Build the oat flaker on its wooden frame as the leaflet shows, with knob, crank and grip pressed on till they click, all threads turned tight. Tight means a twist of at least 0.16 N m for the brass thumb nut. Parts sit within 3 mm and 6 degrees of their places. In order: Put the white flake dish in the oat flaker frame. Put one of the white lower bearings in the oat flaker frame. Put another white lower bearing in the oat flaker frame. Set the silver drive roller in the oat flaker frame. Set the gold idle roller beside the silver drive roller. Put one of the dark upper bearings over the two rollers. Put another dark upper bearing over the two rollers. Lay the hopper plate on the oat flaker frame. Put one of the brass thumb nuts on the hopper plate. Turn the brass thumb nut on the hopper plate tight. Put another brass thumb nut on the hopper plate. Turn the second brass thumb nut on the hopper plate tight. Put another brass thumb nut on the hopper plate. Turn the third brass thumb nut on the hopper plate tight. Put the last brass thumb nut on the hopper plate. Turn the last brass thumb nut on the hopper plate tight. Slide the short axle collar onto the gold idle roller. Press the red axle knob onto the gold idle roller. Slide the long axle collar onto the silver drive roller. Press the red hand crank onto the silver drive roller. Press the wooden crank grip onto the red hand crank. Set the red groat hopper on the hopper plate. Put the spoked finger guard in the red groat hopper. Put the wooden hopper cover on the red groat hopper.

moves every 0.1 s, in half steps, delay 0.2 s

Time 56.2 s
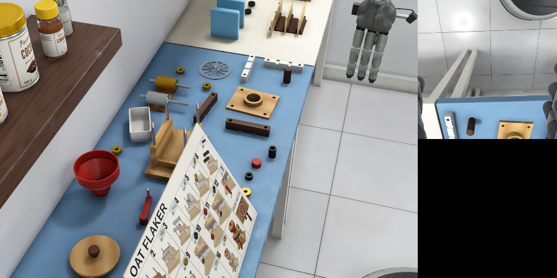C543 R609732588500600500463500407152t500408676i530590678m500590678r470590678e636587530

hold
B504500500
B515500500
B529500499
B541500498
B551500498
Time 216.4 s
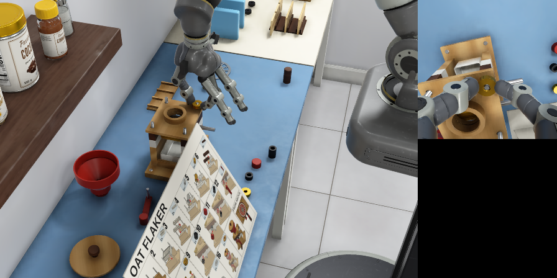C543 R490734542500600500585500447018t500478675i530614665m500519677r470615665e557593533

Ri500509493r500508494
Ri500513490r500513490
Ri500513490r500513490
Ri500508494r500508494
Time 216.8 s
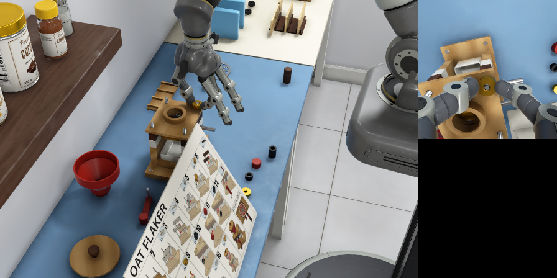C543 R490734542500600500585500447018t500478675i530613666m500519677r470612666e557593533

hold
Ri500504497r500503497
Rr500503498
hold
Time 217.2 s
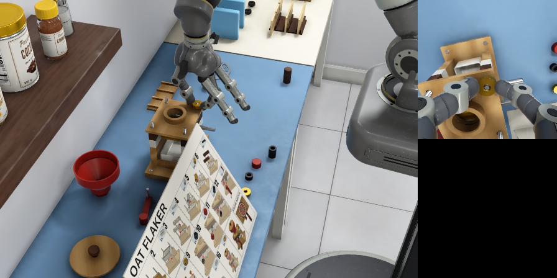C543 R490734542500600500585500447018t500478675i530626656m500519677r470626656e557593533

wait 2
R500498500500546500500
R500498500500594500500
R500498500500610500500
R500498500500608500500
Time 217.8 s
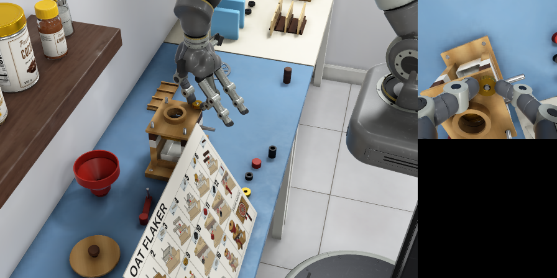C543 R490734542500600500561500421018t500478675i530626656m500519677r470626655e556592530

R498498501500608500500e484496460
R499498503500608500500
R499498503500608500500
R499498503500608500500
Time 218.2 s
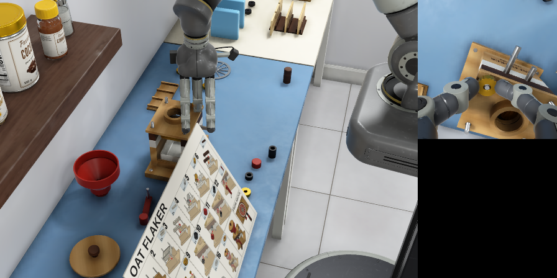C543 R490734542500600500482500402018t500478675i530626656m500519677r470626655e553591522

R499498503498610501500
R501498502498608501500
R501498502500608500500
R499498503501608497500
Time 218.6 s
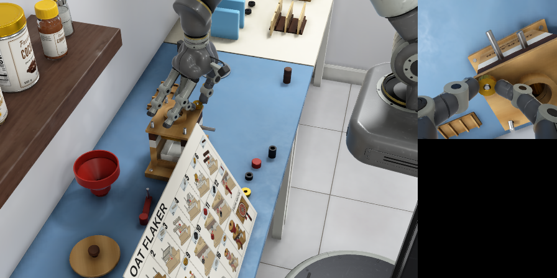C543 R489734542499600499415499448018t500478675i530626656m500519678r470626655e551591515

R500498504501608497500
R502498503502608499500e484506456
R502498503500608500500
R502498503500608500500
